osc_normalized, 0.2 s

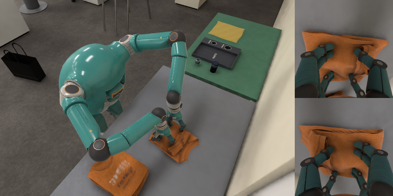R 532 -73 31, 20 5 -98, -98 6 -19, 50, tips 0 -35 145, 12 33 146, -12 33 146. L 541 31 29, 20 -7 -98, 98 -4 20, 50, tips 0 35 146, 12 -32 146, -12 -33 147. Base. Camera 710 -526 1000, -34 53 -78, 84 54 0

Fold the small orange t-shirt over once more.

[-0.029, 0.017, 0.000, 0.003, -0.001, 0.012, 0.11, 0.000, 0.000, 0.000, 0.000, 0.000, 0.000, 0.000, 0.007, 0.000, -0.033, 0.018, 0.007, 0.003, 0.005, 0.009, 0.06, 0.000, 0.000, 0.000, 0.000, -0.009, -0.005, 0.000, -0.008, 0.000, 0.000, 0.000, 0.000]
